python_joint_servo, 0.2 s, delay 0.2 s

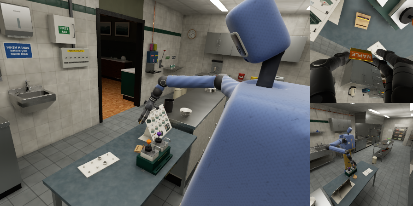R joints 91 57 -98 92 -58 3 -6, 897 -373 318, 31 29 -91, -68 74 0, 69, tips 0 -45 176, 15 52 178, -15 43 180. Torso joints 909. Base. Camera -23 534 921, 62 -71 -34, -73 -68 8
arm.servo_j([1.592, 0.987, -1.702, 1.613, -1.020, 0.049, -0.107])
arm.gripper.move(0.069)
arm.move_thumb(0.000, -0.045, 0.176)
arm.move_index(0.015, 0.052, 0.178)
arm.move_middle(-0.015, 0.043, 0.180)
torso.move(0.909)
base.move(0.000, 0.000, 0.000)

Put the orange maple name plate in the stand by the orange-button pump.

arm.servo_j([1.602, 1.140, -1.674, 1.837, -1.060, -0.021, 0.017])
arm.gripper.move(0.054)
arm.move_thumb(0.000, -0.025, 0.172)
arm.move_middle(-0.015, 0.017, 0.175)
torso.move(0.908)
base.move(0.000, 0.000, 0.001)
